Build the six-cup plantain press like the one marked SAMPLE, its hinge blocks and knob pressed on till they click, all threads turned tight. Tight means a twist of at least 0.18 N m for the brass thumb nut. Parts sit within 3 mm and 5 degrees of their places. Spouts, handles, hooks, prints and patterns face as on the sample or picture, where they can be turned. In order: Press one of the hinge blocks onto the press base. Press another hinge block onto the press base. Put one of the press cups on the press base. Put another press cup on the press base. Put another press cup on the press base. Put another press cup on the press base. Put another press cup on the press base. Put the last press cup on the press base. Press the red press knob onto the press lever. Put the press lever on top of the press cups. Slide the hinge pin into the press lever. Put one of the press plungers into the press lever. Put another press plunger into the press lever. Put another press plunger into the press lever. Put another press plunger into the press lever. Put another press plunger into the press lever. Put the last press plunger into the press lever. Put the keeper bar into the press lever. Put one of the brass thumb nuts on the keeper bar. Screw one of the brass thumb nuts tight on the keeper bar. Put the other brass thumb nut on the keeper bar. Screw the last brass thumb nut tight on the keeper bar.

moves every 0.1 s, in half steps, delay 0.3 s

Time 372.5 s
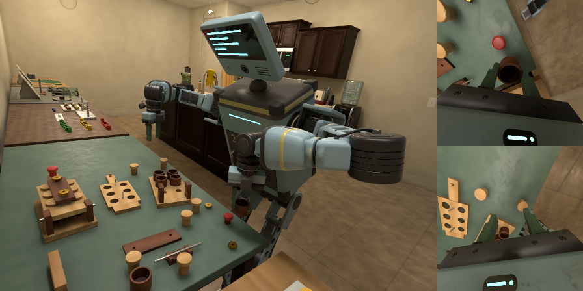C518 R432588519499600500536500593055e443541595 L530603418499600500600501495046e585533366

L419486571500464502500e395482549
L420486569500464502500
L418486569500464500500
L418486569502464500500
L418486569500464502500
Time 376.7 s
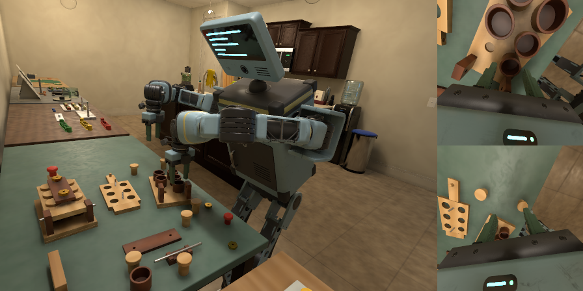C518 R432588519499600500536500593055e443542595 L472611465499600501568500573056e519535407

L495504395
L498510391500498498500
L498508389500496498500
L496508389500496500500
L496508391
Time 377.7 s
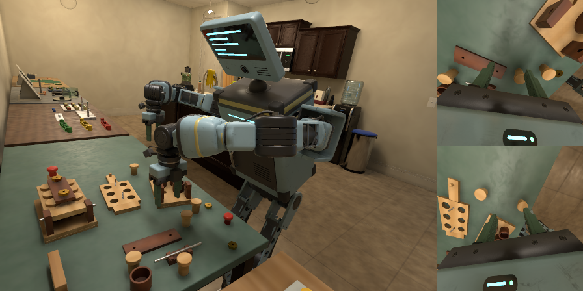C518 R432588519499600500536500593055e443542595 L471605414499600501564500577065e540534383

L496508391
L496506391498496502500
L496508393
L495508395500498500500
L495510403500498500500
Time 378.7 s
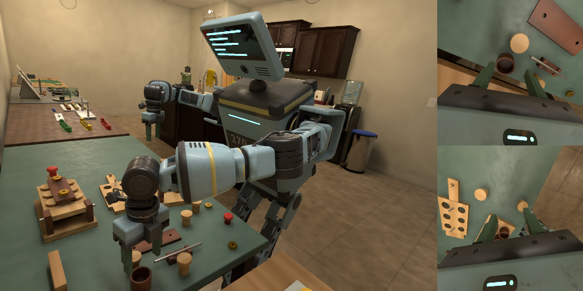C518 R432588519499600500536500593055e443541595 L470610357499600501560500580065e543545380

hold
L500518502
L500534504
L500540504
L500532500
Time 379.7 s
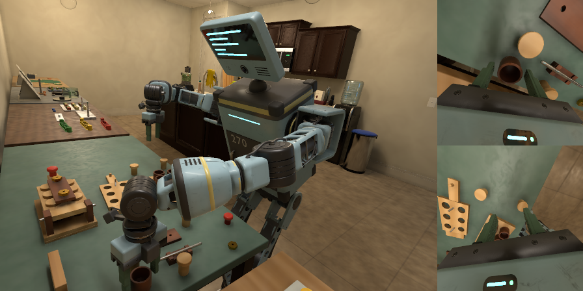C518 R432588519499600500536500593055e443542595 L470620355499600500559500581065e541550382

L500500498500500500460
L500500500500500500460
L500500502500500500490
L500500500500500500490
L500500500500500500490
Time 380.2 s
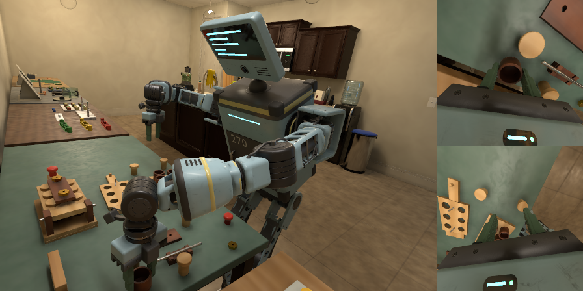C518 R432588519499600500536500593055e443541595 L470620355499600500559501581047e541550382

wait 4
L500476500
L500452500
L500436500e502458496
L500434504500498498500
L498434518500492498500
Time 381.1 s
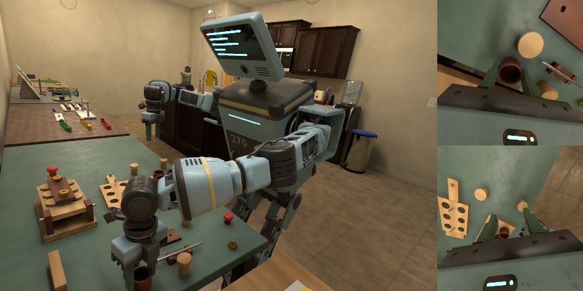C518 R432588519499600500536500593055e443542595 L470618355498600500559501581047e542549381

L497446534500484500500
L495464552500474500500
L494484566502466500500
L494494572502462500500
L494496572500462500500
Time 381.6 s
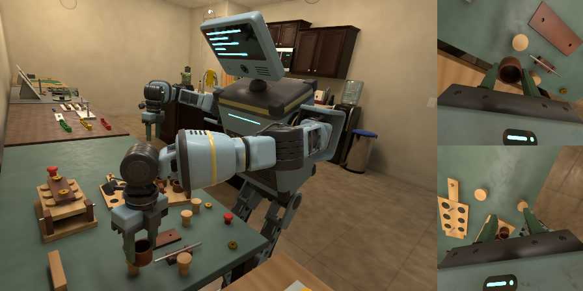C518 R432588519499600500536500593055e443541595 L469601359499600500554501584047e544539380

L493496574500464500500
L494496572500464500500
L494496572500462500500
L494498572502462500500
L494496572502462500500
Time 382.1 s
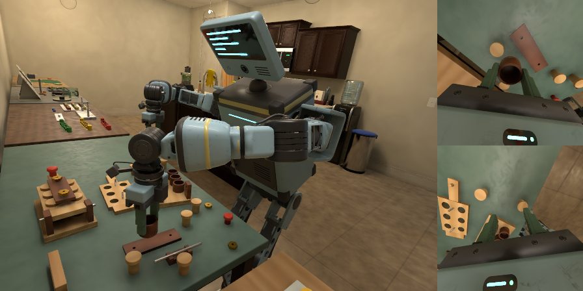C518 R432588519499600500536500593055e443541595 L467598378499600500523500597047e544534380

L492494572500462500500
L492496572500464500500e478480522
L493498574500464498500
L494496572500462498500
L494496572500462500500
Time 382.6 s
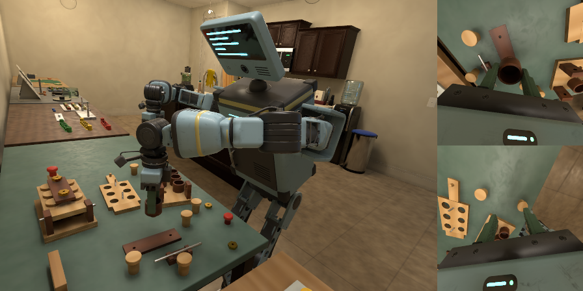C518 R432588519499600500536500593055e443541595 L465597398499600500487500599047e540531384

L494496572502464500500
L494496572502464500500
L494494572500462500500
L494494572500462500500
L494496572500464500500
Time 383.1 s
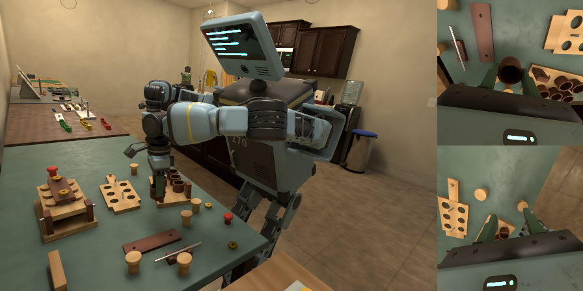C518 R432588519499600500536500593055e443541595 L463596418499600501454499589047e533527391

L494498572500464500500
L492496572500462500500
L492496572500462500500
L494496572500464500500
L494502570500466500500
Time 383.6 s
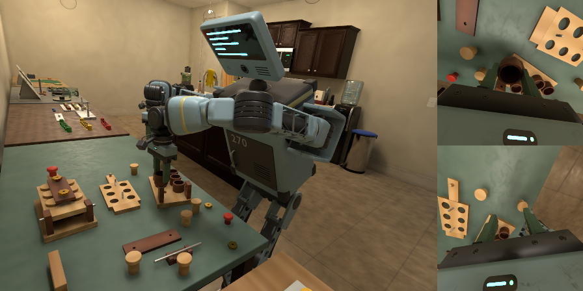C518 R432588519499600500536500593055e443541595 L461595438500600501426499567047e526524401

L495522556500472500500
L497546538500480502500
L498562518502488502500e487522515
L500566504e489528507
L500558500500500500500
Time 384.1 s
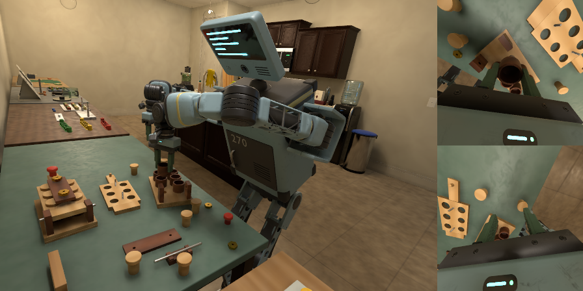C518 R432588519499600500536500593055e443541595 L459596457500600500408500540047e519524413

L500546500
L500524500
hold
hold
hold
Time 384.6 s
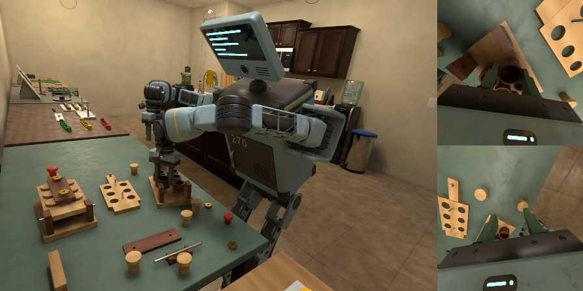C518 R432588519499600500536500593055e443541595 L458611459499600501406499535047e516531415

L500504500
L500508500
L500510500
L498510500
L500510500
L500510500
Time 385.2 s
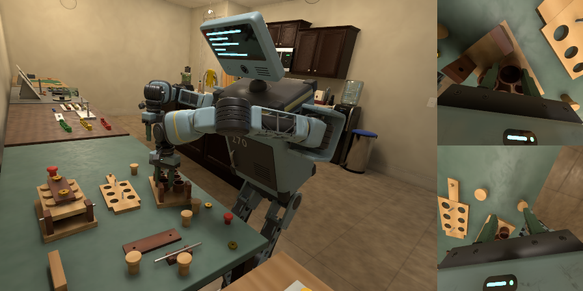C518 R432588519499600500536500593055e443541595 L458614459499600501406499535047e515532415

L500510500
L500510500
hold
hold
hold
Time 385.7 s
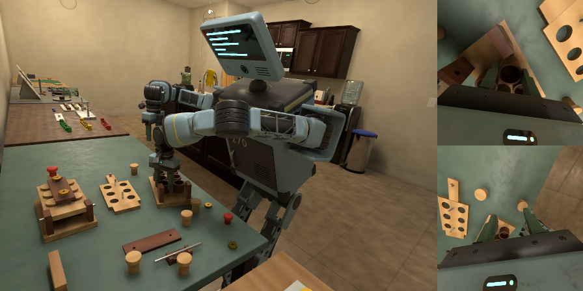C518 R432588519499600500536500593055e443541595 L458617459499600501406499535047e515534416

L500500500500500500510
L500500500500500500509
hold
hold
hold
hold
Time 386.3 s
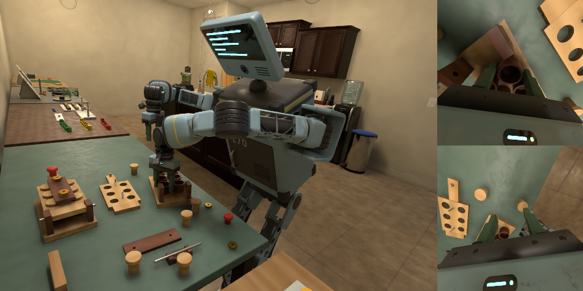C518 R432588519499600500536500593055e443541595 L458617459499600501406499535056e515534416

L500480500
L500456500
L500442500
R502500498500500500497 L502440498500500500469
R512498483 L506442482500502500500
R525496464 L511450463498506500500
R543502444 L520470436498512502500
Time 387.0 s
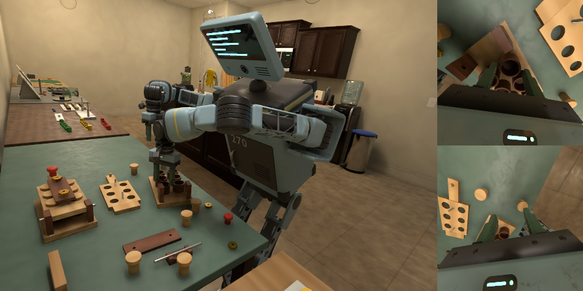C518 R432588519499600500536500593055e443541595 L458611459499600501406499535056e516530415

R555512429e460478436 L528490414498516502500
R561518419500498500500e455476416 L531498402498518502500
R562520417 L529500402496518502500
R565520422 L531502404496516502500
R565516422498498500500 L529498404496516504500e555488445
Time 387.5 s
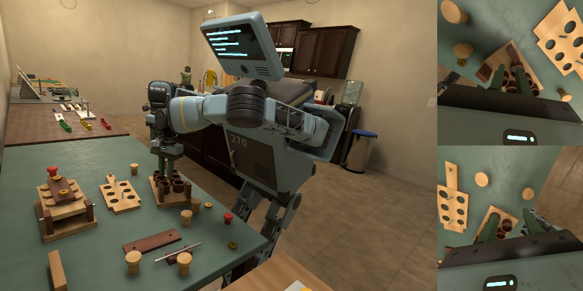C518 R439588510500600500536500593052e436538585 L462599449498600499409498541025e524522404

R565520422 L531502402496518502500
R567520422 L531500402496518502500
R569520422498498500500 L531502402498518502500
R569518424e502494386 L531500404498518502500
R569518426500498498500 L531500404496516502500
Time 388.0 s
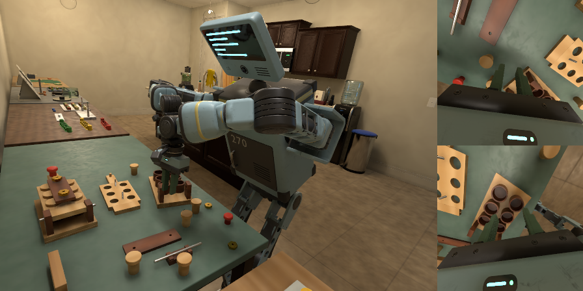C518 R459594485499600500534500594052e427534556 L471599420494600496418498557025e539521388

R571518426 L529500404496516504500
R573520428498498500500 L531502404496518504500
R573520428 L531502404496518502500
R575518428500498500500e543506397 L528500408498516502500e548508476
R575518430e549506404 L526500416498514502500e544506482
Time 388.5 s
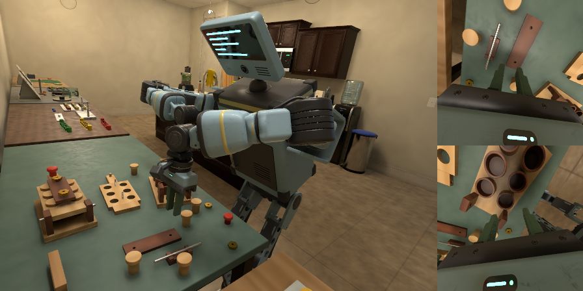C518 R479599465500600500533500594052e429535523 L480599393491599494429498570025e556523376

R576518431498498500500e554512410 L520500436498512502500e531506487
R576520433e560516415 L514502457498508502500
R578520435498498500500e565516420 L506500480
R578520435e569518426
R574522438500498500500e570518434 L500498500
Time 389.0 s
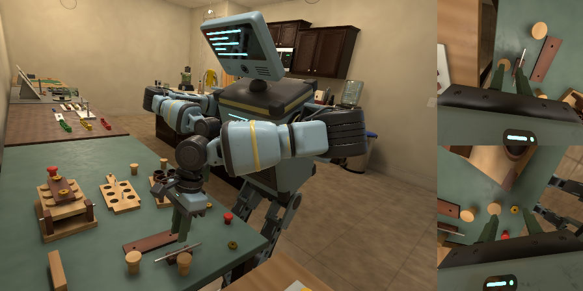C518 R501605445500600500531500595052e441538495 L488599369488599493440499580025e569526370

R565526446
R543532464
R520534484
R505522494
hold
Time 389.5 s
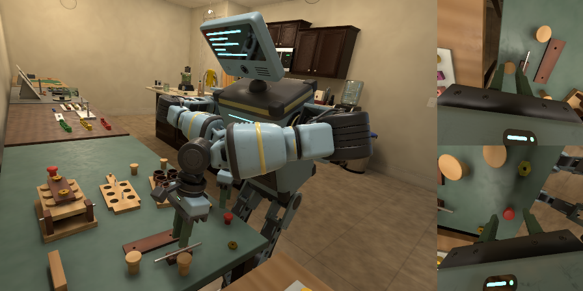C518 R522611429500600500530500595052e461543476 L489599367487599492441499581025e570527370

hold
hold
R500516502
R500532502
R500534500
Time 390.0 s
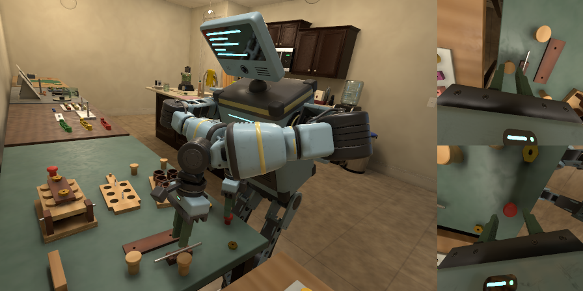C518 R524615426501600499530500595052e464546474 L489599367487599492441499581025e570527370

R500528500
R500518502
R500506500
hold
R500498500500498500460
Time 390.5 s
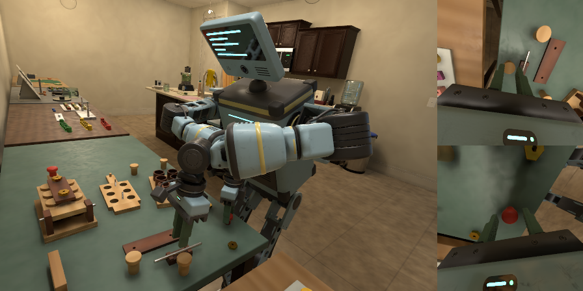C518 R524623427501600500530500595052e464549474 L489599367487599492441499581025e570527370

R500500500500498500460
R500500500500500500460
R500500500500500500466
hold
hold
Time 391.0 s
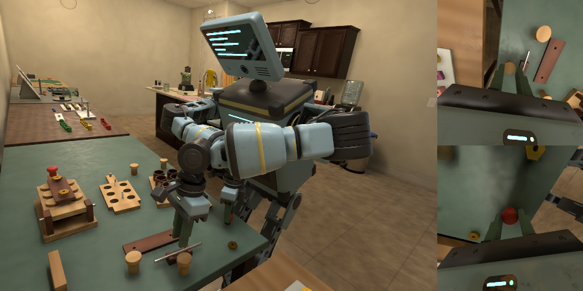C518 R524623426501600499529500596032e464550474 L489599367487599492441499581025e570527370

R500478500
R500452500
R500436500
R498432500
R496430502
R490434505
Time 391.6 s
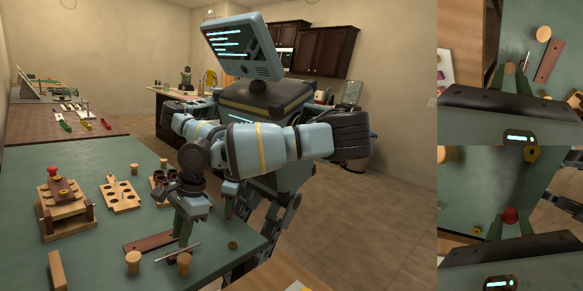C518 R524618426500600499529501596032e464547474 L489599367487599492441499581025e570527370

R467448515
R439464529
R418482539
R406496544
R404502546
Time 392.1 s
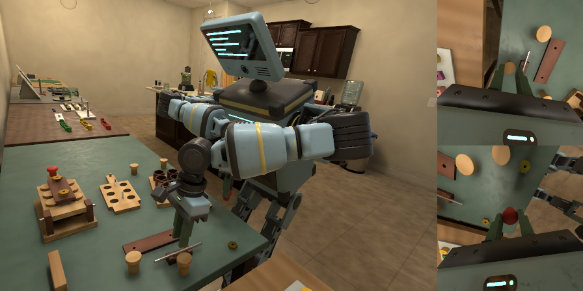C518 R519599429500600499529501596032e460538477 L489599367487599492441499581025e570527370

R404502546e439496577
R402502545e445496581 L500500500
R402500545e450500584
R401502547e456502584
R402502545e462502585
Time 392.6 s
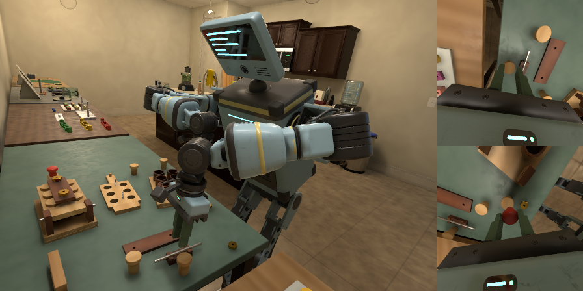C518 R495598439500600499529501596032e441536496 L489599367487599492441499581025e570527370

R404500546
R404498546
R404502546
R402502543
R402502543
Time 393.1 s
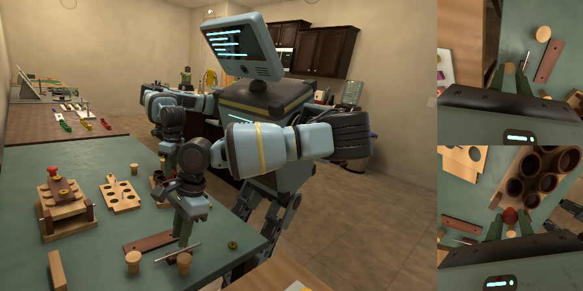C518 R468598451500600499529501596032e429537520 L489599367487599492441499581025e570527370

R404500546e496498564
R402500545
R402500543
R404504546
R402500545
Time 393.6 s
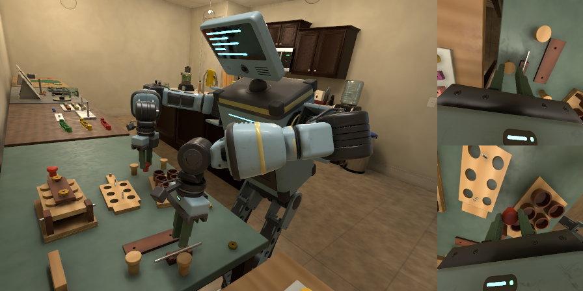C518 R437598465500600499529501596032e426538540 L489599367487599492441499581025e570526370

R402500545
R404502544
R410508540
R423518533
R452540522e498510500
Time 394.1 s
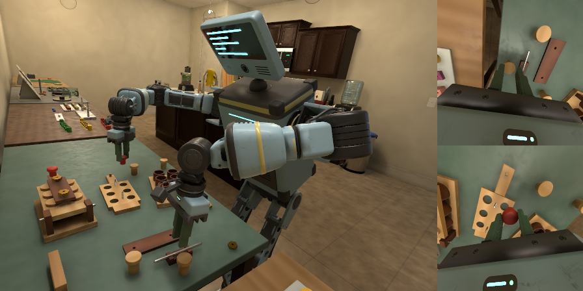C518 R410599477500600499529501596032e426540553 L489599367487599492441499581025e570526370

R479558510
R494556501
R498544500
R502526500
hold
